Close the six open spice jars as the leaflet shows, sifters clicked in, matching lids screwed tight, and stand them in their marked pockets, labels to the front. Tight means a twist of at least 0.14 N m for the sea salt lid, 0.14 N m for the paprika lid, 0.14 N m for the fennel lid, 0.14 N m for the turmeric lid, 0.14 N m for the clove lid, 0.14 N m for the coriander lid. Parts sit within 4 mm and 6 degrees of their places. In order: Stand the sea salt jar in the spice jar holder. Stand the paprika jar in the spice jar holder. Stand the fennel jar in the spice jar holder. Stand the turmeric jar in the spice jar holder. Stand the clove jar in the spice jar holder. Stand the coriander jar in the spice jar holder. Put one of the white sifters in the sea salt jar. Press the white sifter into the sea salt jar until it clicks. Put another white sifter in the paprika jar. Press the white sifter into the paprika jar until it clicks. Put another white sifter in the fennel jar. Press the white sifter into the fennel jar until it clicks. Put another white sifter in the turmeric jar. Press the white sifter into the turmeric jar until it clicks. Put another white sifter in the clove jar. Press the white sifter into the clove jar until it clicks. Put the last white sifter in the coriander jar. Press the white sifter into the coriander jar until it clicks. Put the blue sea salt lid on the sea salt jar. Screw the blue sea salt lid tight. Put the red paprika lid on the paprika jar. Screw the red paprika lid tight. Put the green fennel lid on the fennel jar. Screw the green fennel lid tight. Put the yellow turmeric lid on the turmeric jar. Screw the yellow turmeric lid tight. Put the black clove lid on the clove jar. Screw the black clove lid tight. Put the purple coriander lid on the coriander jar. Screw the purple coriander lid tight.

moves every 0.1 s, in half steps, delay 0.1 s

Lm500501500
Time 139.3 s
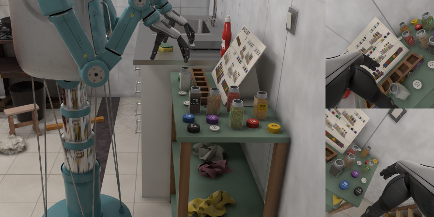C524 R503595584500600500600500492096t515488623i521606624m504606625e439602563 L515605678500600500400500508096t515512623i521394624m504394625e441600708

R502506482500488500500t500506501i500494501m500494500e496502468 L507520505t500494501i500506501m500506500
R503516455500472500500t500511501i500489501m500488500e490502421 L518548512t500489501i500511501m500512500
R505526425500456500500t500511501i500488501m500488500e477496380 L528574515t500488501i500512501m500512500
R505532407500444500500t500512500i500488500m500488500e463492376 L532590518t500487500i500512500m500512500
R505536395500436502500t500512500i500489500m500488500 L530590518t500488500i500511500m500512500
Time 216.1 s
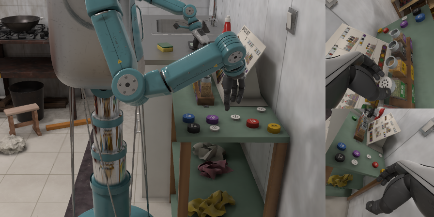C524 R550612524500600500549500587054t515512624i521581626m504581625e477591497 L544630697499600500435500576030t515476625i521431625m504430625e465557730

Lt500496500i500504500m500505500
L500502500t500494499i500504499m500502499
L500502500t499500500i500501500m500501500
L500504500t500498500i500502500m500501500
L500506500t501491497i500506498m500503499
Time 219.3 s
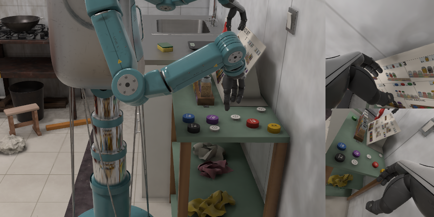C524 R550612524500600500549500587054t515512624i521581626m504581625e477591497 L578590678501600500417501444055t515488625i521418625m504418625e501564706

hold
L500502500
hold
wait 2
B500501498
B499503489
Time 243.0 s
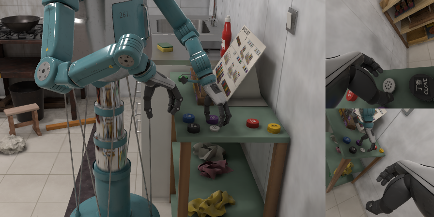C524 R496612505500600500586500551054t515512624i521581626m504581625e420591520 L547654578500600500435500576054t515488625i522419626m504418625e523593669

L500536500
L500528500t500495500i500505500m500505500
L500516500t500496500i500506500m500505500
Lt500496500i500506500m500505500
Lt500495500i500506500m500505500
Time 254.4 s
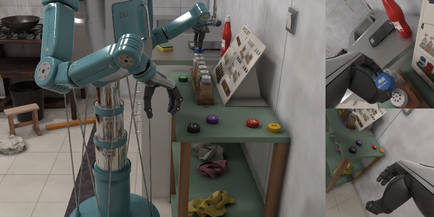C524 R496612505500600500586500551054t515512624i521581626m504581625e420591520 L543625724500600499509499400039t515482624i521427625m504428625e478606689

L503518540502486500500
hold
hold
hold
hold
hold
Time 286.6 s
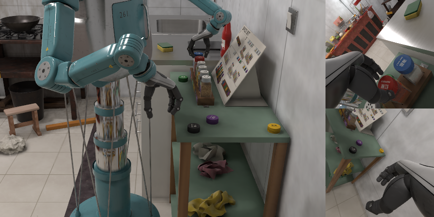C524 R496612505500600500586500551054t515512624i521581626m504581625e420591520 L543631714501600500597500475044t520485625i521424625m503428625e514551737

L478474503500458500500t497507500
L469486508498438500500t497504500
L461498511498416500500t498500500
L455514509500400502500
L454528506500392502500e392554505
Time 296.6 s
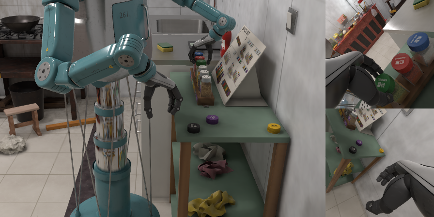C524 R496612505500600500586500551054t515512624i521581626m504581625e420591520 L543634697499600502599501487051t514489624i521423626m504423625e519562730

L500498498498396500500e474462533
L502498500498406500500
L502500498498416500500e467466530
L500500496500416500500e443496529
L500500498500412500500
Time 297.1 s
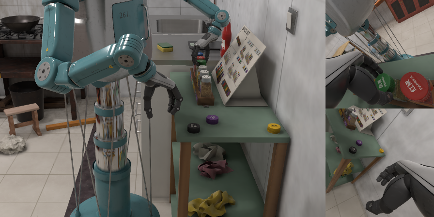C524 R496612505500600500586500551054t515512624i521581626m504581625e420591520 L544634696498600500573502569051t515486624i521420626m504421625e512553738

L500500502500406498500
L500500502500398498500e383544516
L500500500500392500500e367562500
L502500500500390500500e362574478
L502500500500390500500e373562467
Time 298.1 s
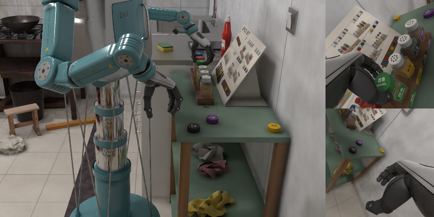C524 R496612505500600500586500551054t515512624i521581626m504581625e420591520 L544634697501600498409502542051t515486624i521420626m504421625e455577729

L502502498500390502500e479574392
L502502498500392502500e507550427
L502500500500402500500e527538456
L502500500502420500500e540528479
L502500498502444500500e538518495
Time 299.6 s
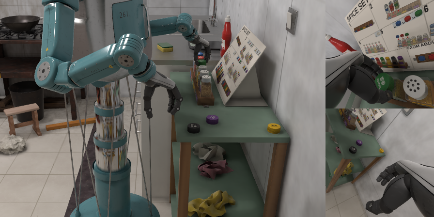C524 R496612505500600500586500551054t515512624i521581626m504581625e420591520 L545634697502600500424502435042t515483624i521425625m504426625e456597706

L500500500500506500500t500494499i500503499m500501499
L500500500500530500500t501485498i500506499m501501499
L500502500500558500500t501480497i500510498m501503499
L500500500500586500500t501482497i500511498e489408612
L500500500500604500500i500512498m500506499
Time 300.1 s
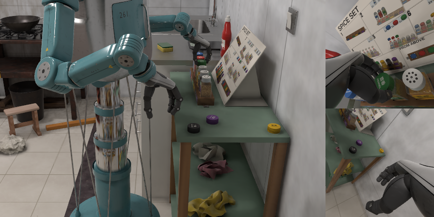C524 R496612505500600500586500551054t515512624i521581626m504581625e420591520 L545634697502600500412502453040t516482624i521427625m504426625e454591714

L500502498498610500500e537364626
L498502496498610500500t500483497e556378596
L500500498498594500500e564400567
L500502500498576500500e562428543
L500502502500566500500e551458524
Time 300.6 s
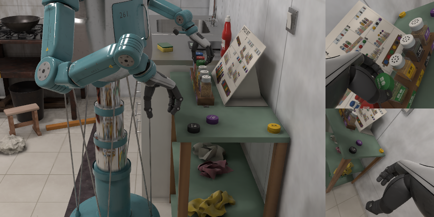C524 R496612505500600500586500551054t515512624i521581626m504581625e420591520 L544634696501600498413501549040t515482624i522427625m504427625e464561742

L500502502500566500500e539488509
L500502500500572500500e530522494
L500500500500580500500e526554481
L498502498500588500500e537566473
L498502498500602500500
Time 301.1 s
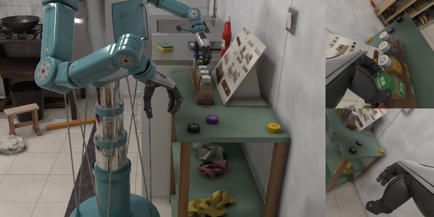C524 R496612505500600500586500551054t515512624i521581626m504581625e420591520 L544634697500600498462502592040t515482624i522427625m504427625e474561743

L498502498500614502500
L498502500500620502500
L498502500500620502500
L496502502502620500500
L497502504502620500500
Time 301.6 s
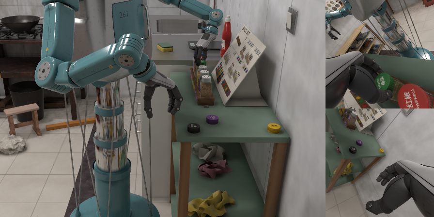C524 R496612505500600500586500551054t515512624i521581626m504581625e420591520 L544634696499600499561502579039t515482624i522428625m504427625e500561739

L498502504502618502500
L498502504502608502500
L500502502502590500500t502482497i499511498
L500500502502566500500e524502483
L500500500502536500500
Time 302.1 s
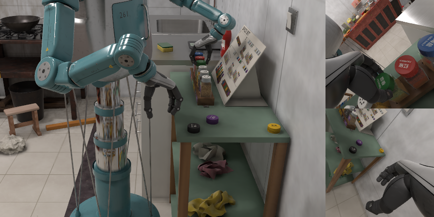C524 R496612505500600500586500551054t515512624i521581626m504581625e420591520 L544634697499600501600501497039t518482624i521427625m504428625e516563731

hold
Lt497483496
L498502502
hold
L500500502500504502500t496479495i500514496m501505498
L500500502500518500500t496476494i500516496m501506498
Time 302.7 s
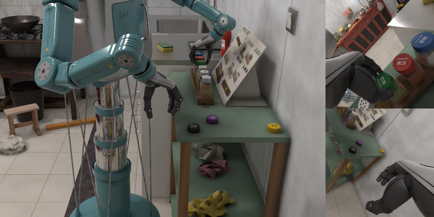C524 R496612505500600500586500551054t515512624i521581626m504581625e420591520 L544634697499600502599501487039t519482624i521427626m504428625e518562730

L500502502500530500500e511494495
L500500500500536500500t496476494
L500500500500536500500e513492494
L500500502500536500500
L500500502500532500500e510490497
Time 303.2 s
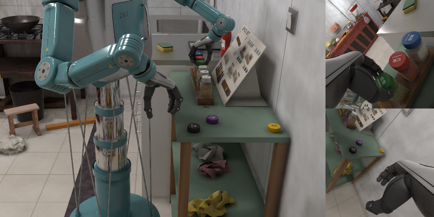C524 R496612505500600500586500551054t515512624i521581626m504581625e420591520 L544634697499600502592501461039t520481624i521427625m504428625e520561729

L500500502500520500500t492477494
hold
L500500500500498500500t489477494
hold
Lt488477494
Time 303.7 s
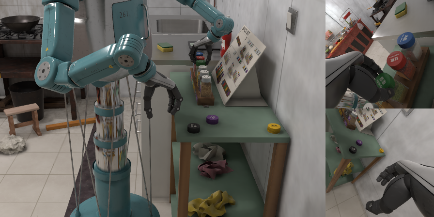C524 R496612505500600500586500551054t515512624i521581626m504581625e420591520 L544634697500600502589501454038t521481624i520427625m504429625e522560729

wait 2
Lt495485497i501510498m501504499
L500498500t498496500i500502500m500501500
L500496500t500501500i500499500m500499500
L500492500t499501500i500499500m500498500
L500470500t499501500i500498500m500498500
L502450496500496500500t499502500i500498500m500498500
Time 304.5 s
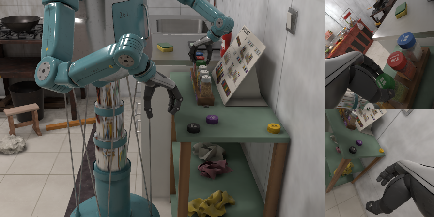C524 R496612505500600500586500551054t515512624i521581626m504581625e420591520 L544633697499600502588501453043t522484624i520425626m504426625e522559729

L515450472498470500500t498506500i500493500m500492500e512482499
L532462446498438500500t496509500i500489500m500488500e520506481
L547472420498410500500t496507500
L555478403500394500500t496504500i501495500
L559484392500388498500
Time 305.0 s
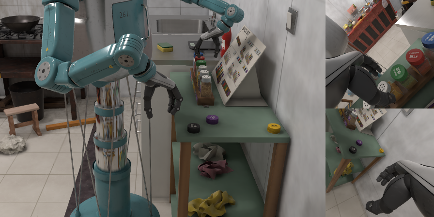C524 R496612505500600500586500551054t515512624i521581626m504581625e420591520 L551622684499600501600501502062t518492625i520414626m504415625e525558726

L563488388498386498500
L567492385498384498500
L567496385498384498500
L563496390500388498500
L558496398500394498500
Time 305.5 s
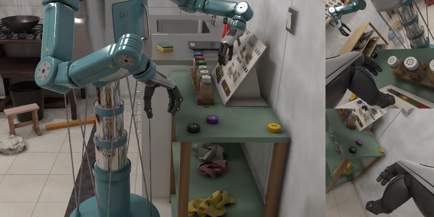C524 R496612505500600500586500551054t515512624i521581626m504581625e420591520 L568620654499600501548500588064t516493625i521414626m504414625e528567717

L550498413498410496500
L540500433498430496500
L523500461498460496500
hold
hold
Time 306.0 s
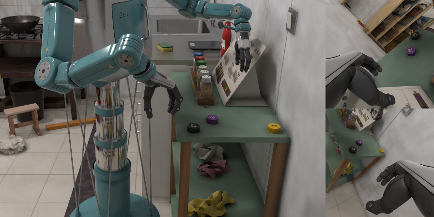C524 R496612505500600500586500551054t515512624i521581626m504581625e420591520 L579619637500600500487500599064t516493625i521414626m504414625e529572712

hold
hold
hold
B502497500
L500500500 B507488500
B514477500
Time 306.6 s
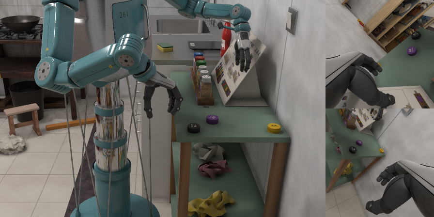C524 R496612505500600500586500551054t515512624i521581626m504581625e420591519 L579619637500600499488501599064t516493625i521414626m504414625e529573712

B520465501
B525456501
B528451501
B530450501
B529451501
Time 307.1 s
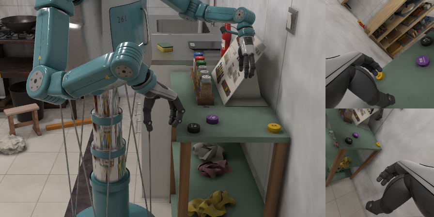C524 R497612482500600500586500551054t515512624i521581626m504581625e420591496 L579619614500600499487501599064t516493625i521414626m504414625e529573689

B526456500
B521464500
B515474500
B508486501
hold
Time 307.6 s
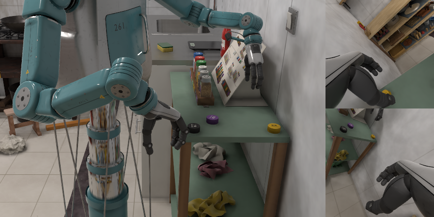C524 R498612455500600500586500551054t515512624i521581626m504581625e421591470 L580619588500600500487500599064t516493625i521414626m504414625e529573663

hold
hold
hold
hold
hold
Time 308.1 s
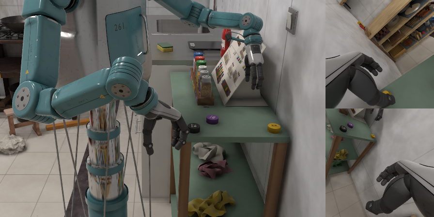C524 R498612455500600500586500551054t515512624i521581626m504581625e421591469 L580619588500600499487501599064t516493625i521414626m504414625e529573663

hold
L519526494500490500500
L540554485500482500500
L558576479500474500500
L566586476500470500500
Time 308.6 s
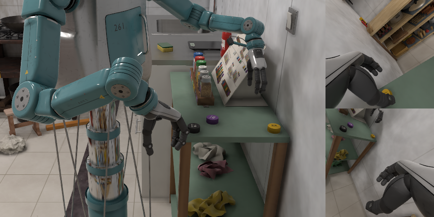C524 R498612455500600500586500551054t515512624i521581626m504581625e421591469 L584625586500600499481501598064t516493625i521414626m504414625e530575659

L570590475500468498500
L568588476500468498500
L560576479500472498500
L546560482502478498500
L527534491502486498500
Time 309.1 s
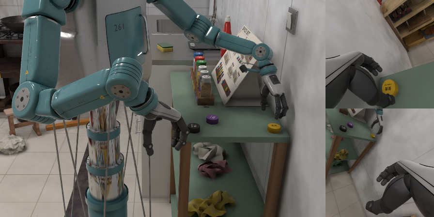C524 R498612455500600500586500551054t515512624i521581626m504581625e421591469 L601647580499600499455501589064t516493625i521414626m504414625e533583639

hold
hold
hold
hold
hold
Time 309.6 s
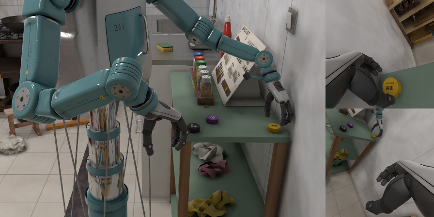C524 R498612455500600500586500551054t515512624i521581626m504581625e421591469 L604651579500600499450500586064t516493625i521414626m504414625e534583633

L500522502t499495500i500504500m500505500
L498540502
L498540500t500495500i500504500m500505500
L500530500t500496500i500505500m500505500
L500516500t500496500m500505500
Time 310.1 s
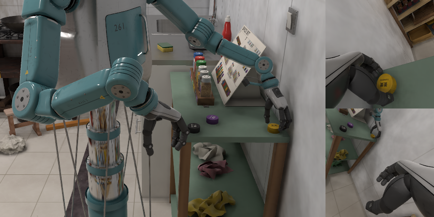C524 R498612455500600500586500551054t515512624i521581626m504581625e421591469 L604658579500600499450500586054t515488625i521418626m504419625e534584630

Lt500496500i500505500m500505500
Lt500496500i500505500m500505500
Lt500496500i500506500m500505500
Lt500496500i500506500m500505500
L500502500t500499500i500501500m501500500
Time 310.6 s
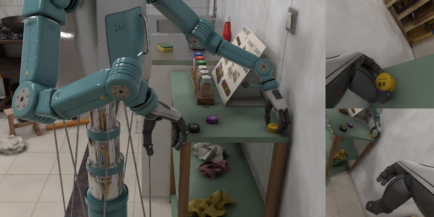C524 R498612455500600500586500551054t515512624i521581626m504581625e421591469 L604660579500600499450501586042t515484625i521426626m504427625e534584628

Lt500492499i500504499m500501499
L500496500t501486497i500508498m500503499
L500472500t501482496i499511497m500505498
L497446504500498500500i499511498
L478440533500490500500t501483497i499512498m500507499
L455446560500480500500
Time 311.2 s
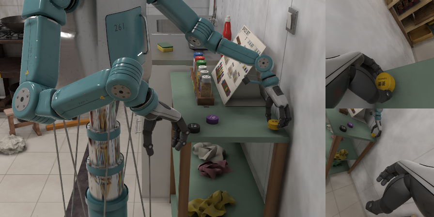C524 R498612455500600500586500551054t515512624i521581626m504581625e421591469 L604654579500600500449501586040t515481624i521426625m504427625e534584633

L437452582500472500500
L429454593498462502500
L424458602498454502500
L422460604500448502500
L424464606500444500500
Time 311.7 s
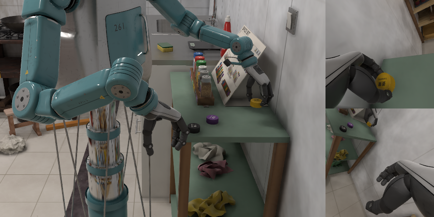C524 R498612455500600500586500551054t515512624i521581626m504581625e421591469 L588641601501600500426501568039t515482624i521427625m504428625e518580666

L426466608498442500500e405468578
L429468609498438502500e392482557
L431472615500434502500e384494538
L436474621502434502500e380502523
L440478624502432502500e382504508
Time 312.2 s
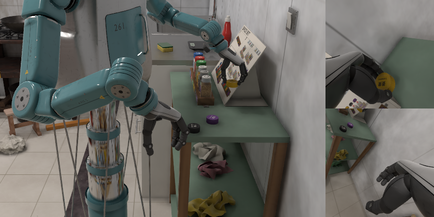C524 R498612455500600500586500551054t515512624i521581626m504581625e421591469 L568632629501600498402501520039t515482624i521427625m504428625e491574685

L443482626502432502500
L443486628502434502500
L445490628502436502500
L447494625502440502500e418510472
L451498611502448502500e433518466
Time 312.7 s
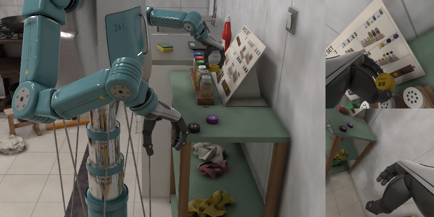C524 R498612455500600500586500551054t515512624i521581626m504581625e421591469 L553626661501600499408501462039t515482624i521427625m504428625e463574684

L458502590500458502500e454516471
L473502560500472502500
L487502528
hold
hold
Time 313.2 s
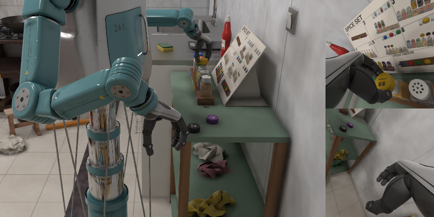C524 R498612455500600500586500551054t515512624i521581626m504581625e421591469 L544626680501600499424500435039t515482624i521427625m504428625e452576678

hold
B500501500
B501503499
B502504498
hold
hold
